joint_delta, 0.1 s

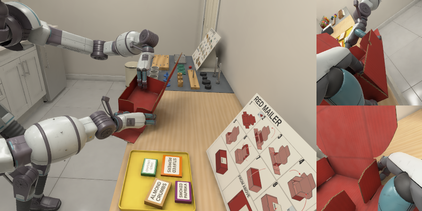R joints 71 56 -63 107 84 -19 55, 718 -83 902, -6 90 -43, 100 3 -7, 119, tips 22 -34 139, 29 145 143, 6 137 149. L joints 83 41 -46 94 94 -85 -49, 727 149 969, 1 -1 -100, 3 100 -1, 26, tips 21 -36 153, 30 -82 154, 6 -83 154. Torso joints 442. Base. Camera 847 -1011 1460, -3 88 -47, 100 4 3

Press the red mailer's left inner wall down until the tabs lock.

R500501500500502501497500t500502501i500499501m500499501 L504499499497499497506497t500498500i500500501m500502499 B500500500
